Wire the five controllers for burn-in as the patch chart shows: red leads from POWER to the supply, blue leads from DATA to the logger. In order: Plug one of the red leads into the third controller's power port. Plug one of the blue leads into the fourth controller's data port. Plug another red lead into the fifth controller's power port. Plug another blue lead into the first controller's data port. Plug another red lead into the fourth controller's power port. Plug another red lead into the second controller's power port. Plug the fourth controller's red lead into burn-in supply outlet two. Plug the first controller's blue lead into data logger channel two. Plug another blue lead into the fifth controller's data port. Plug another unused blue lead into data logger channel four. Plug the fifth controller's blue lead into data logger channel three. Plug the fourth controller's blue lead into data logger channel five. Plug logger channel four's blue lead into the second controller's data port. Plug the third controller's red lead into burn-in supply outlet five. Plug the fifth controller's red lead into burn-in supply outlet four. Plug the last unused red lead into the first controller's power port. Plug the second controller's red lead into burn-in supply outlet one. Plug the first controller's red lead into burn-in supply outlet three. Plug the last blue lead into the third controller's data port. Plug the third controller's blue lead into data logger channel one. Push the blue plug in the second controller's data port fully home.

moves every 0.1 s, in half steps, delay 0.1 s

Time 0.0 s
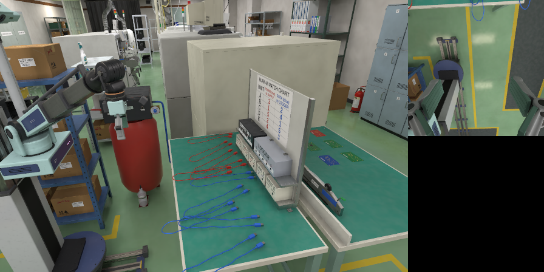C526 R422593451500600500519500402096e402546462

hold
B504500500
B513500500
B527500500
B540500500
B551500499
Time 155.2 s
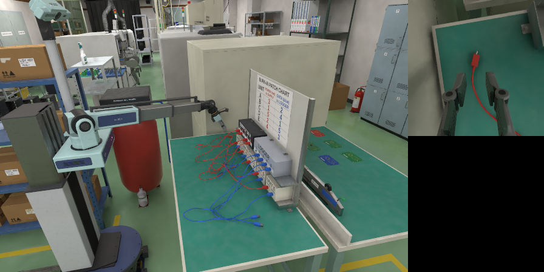C526 R532695682550587502506500400030e485642665

R539568503
R546576504
R544574503
R538564501
R527544500
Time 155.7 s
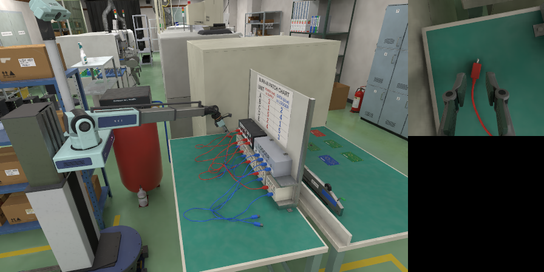C526 R539707683550587503505500400030e490652666

R516528501
hold
hold
hold
R500500500499500498470
hold
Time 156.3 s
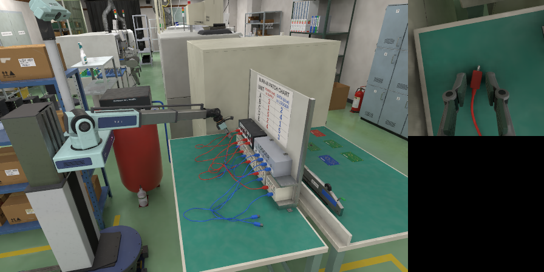C526 R542711683550587503505500400030e494657667

hold
R500500500500500500500
hold
hold
hold
hold
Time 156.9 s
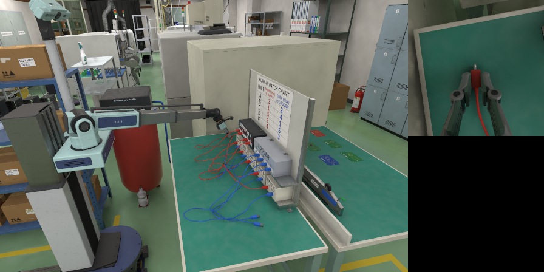C526 R542711683551586502505500400014e494657667

R488472495
R478442486
R469416459500498500500
R470406430500496500500
R477408402
R481408389500494500500
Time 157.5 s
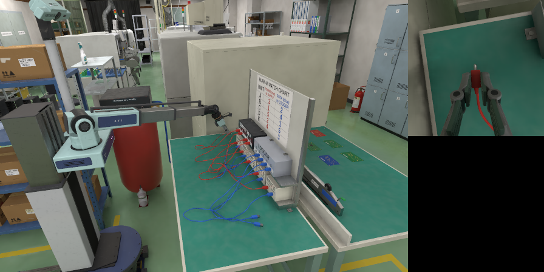C526 R538701678551586503505500400014e490648662

R482412382500494500500
R485412378500494500500
R485414378500494500500
R485414378500494500500
R485414378
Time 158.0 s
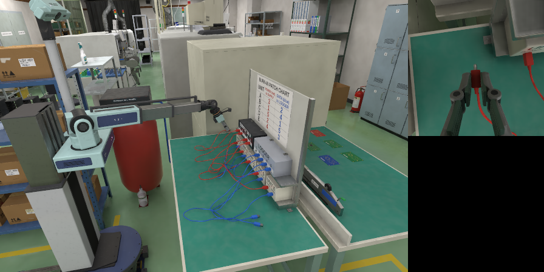C526 R535682654550586505510500400014e485629635

R485414378500494500500
R486416376
R490420374498494501500
R499434369498494501500
R509448364498494501500
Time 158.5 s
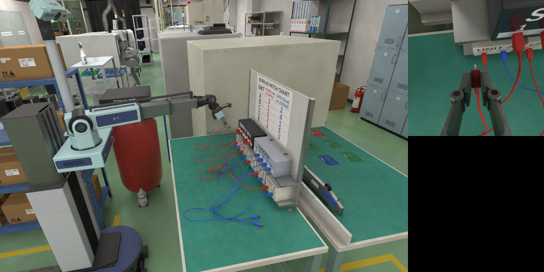C526 R533666630550586507513500401014e482615613

R523468360500494500500
R534484359500494500500
R544504363500494500500
R552522374
R555544408
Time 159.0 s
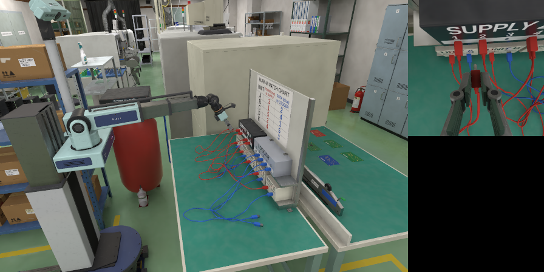C526 R537661606549587509517500401014e485612593

R552556446500498500500
R535548476
R520530490
hold
hold
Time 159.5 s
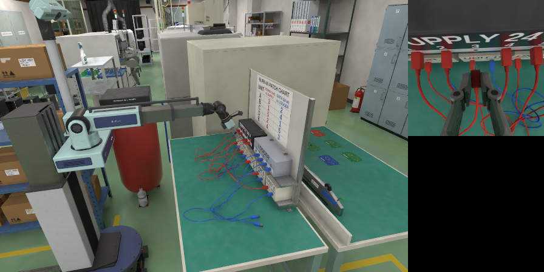C526 R546669594549587510519500402014e494619583

hold
hold
R512498503500498500500
R525498506499498498500
R535498507
R537500508499498498500
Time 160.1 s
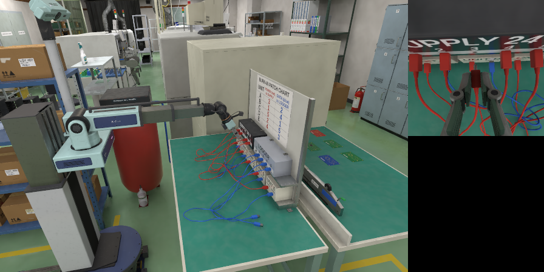C526 R547669594549587510519500402014e495620583

R537500507
R534500506
R530500507
R530502507
hold
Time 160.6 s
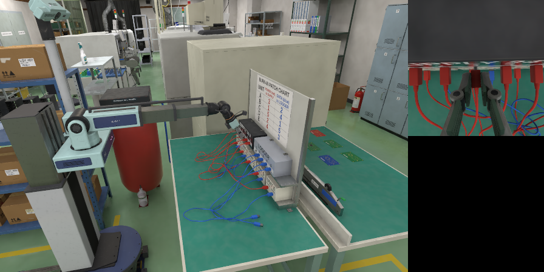C526 R552669595549587510520500402014e501619584

hold
R508502503
R501502502
R498502501
hold
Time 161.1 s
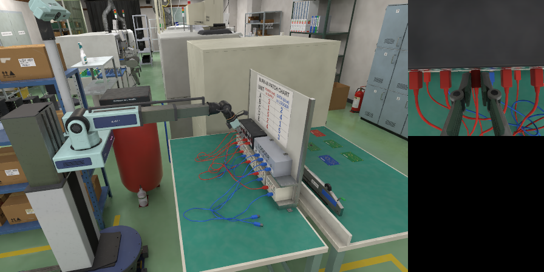C526 R553669596549587509520500402014e502619584

hold
R500502500500500500510
hold
hold
hold
